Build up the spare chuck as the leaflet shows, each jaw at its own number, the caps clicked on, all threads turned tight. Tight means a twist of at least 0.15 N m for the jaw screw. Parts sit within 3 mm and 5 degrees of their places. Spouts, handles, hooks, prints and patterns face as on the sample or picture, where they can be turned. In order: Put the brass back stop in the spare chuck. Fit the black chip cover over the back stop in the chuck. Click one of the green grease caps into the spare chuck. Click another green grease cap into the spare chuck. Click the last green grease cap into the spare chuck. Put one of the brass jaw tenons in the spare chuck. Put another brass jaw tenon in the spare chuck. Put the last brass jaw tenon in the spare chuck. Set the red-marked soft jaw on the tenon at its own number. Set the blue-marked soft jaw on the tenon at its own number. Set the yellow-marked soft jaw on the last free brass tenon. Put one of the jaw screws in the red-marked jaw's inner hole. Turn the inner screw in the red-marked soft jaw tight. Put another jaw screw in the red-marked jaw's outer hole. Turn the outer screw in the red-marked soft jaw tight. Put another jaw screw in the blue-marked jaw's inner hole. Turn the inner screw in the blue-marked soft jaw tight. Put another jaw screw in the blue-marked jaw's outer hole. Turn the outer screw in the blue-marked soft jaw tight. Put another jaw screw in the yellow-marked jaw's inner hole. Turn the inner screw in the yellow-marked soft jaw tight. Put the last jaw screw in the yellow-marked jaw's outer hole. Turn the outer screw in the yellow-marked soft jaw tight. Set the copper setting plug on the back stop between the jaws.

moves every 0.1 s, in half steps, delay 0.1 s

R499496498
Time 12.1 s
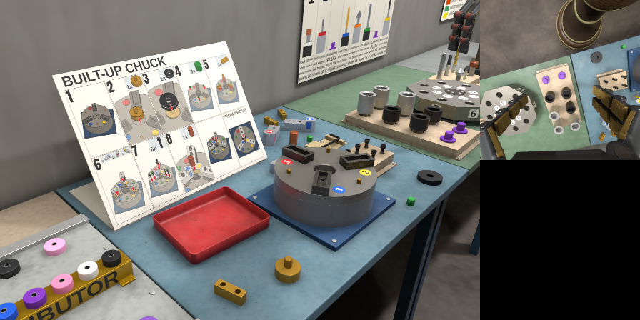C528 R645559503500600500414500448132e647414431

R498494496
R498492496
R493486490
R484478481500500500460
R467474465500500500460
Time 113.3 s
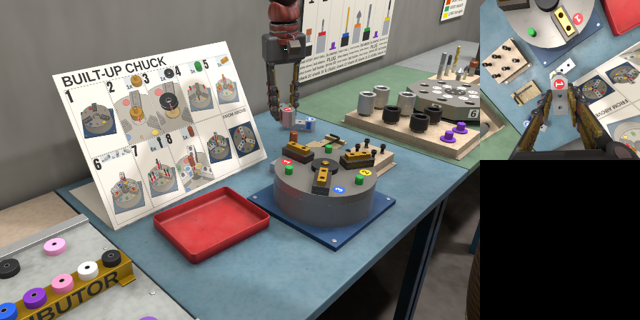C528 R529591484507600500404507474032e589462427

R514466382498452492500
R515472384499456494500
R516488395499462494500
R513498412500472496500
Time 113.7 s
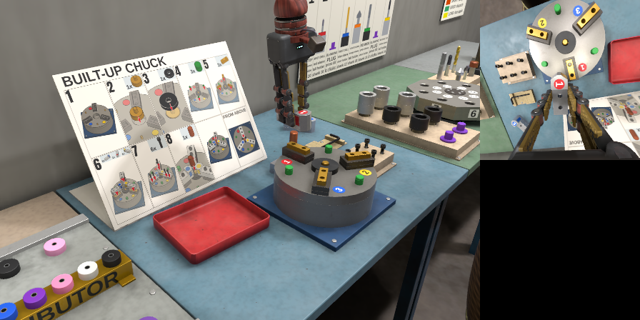C528 R531586461512599504418512444032e593452412

R509512440498482496500
R504518467499490498500
R503514488
R502504495500498500500
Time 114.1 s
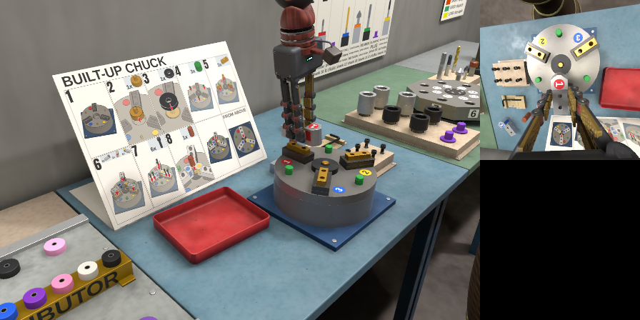C528 R533588448513599506428514432032e593450406

R503496496
Re484500508
hold
hold
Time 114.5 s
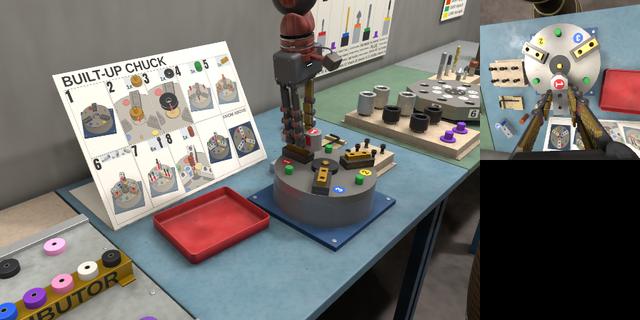C528 R533590447513599506428514431032e592450406

hold
R503494501
R504498500
R504500498
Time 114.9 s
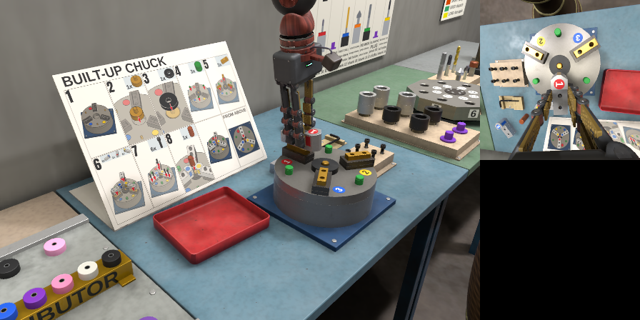C528 R533590447513599506428514432032e592450406

R504502498
R504500498
R509498500
R511496499499500503500
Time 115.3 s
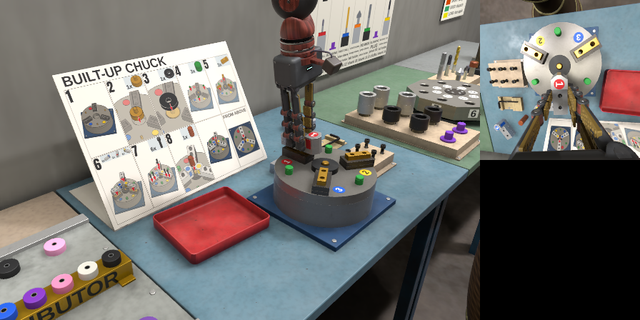C528 R533592447514599506428514432032e591451407

R511496499495500509500
R511500499493500512500
R510504502492500515500
R507506501494500514500
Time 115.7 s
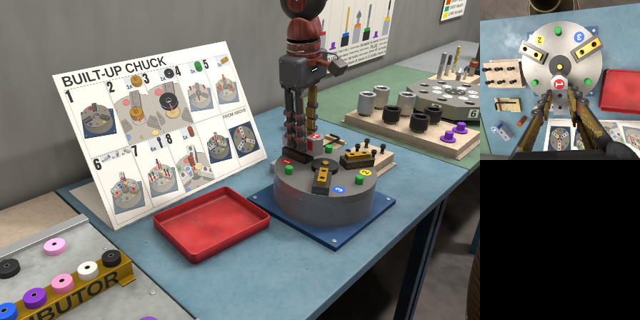C528 R534593448508600504428508431032e594450407

R504506500495500509500
R504506498495500504500
R504506498
R504506498
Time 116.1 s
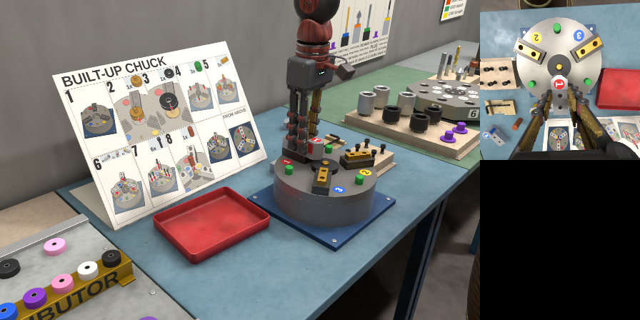C528 R535595448500600500428500431032e596450409

hold
hold
R504500498
R504498498501500502510
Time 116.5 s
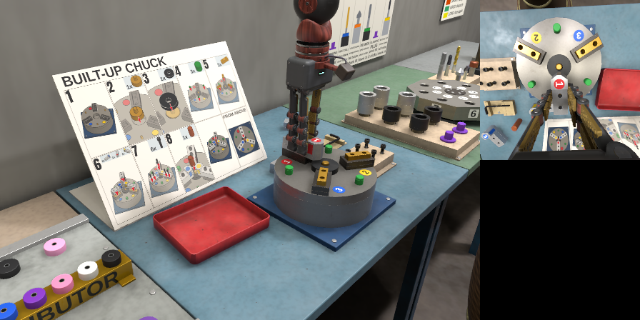C528 R535595448500600500428500431032e596450409

hold
hold
hold
hold
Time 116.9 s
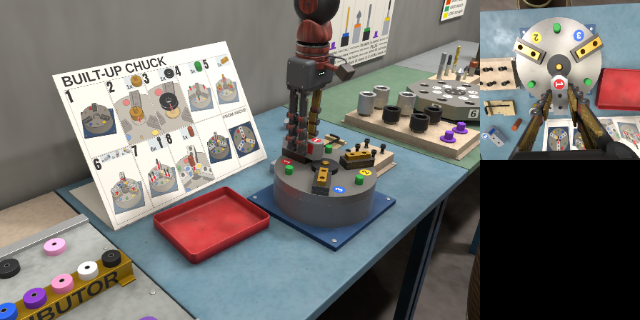C528 R535595448500600500428500431036e596450409

hold
hold
R502492499
R502488499
R502478499
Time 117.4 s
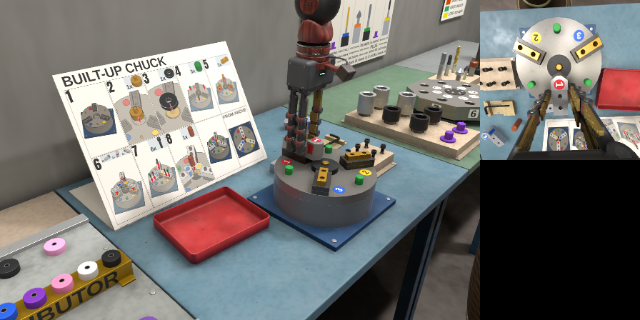C528 R535595448500600500428500431042e596450409

R503466501
R505452511500498500500
R508446525500496500506
R509458556500492500500
